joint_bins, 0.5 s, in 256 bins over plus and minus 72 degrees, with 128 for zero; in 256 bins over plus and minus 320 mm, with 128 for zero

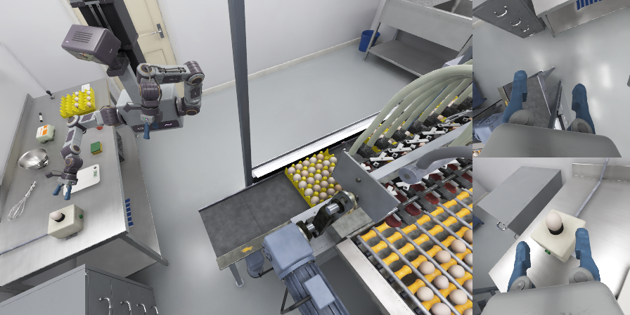R joints 126 113 45 121 21 43 93, 387 -499 1027, 78 -40 -48, -46 -89 -1, 72. L joints 160 21 68 84 77 -62 56, 341 90 1338, 18 -31 -93, -95 21 -25, 72. Torso joints 548. Base. Camera 1025 426 1937, -62 1 -78, 11 99 -8

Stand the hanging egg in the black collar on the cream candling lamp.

129 128 136 131 147 128 139 255 128 128 128 128 128 128 128 255 128 128 128 128
